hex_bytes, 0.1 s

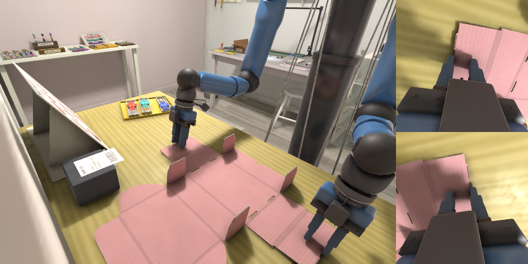R -62 444 676, -15 96 -23, -65 8 76, 32. L 270 444 292, -24 96 -11, -66 -8 75, 31. Base. Camera 467, 1 51 86, 100 -2 0

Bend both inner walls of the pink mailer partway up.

81E7CB78883080A80BAD982883678D7D27F27F4AF8800800800
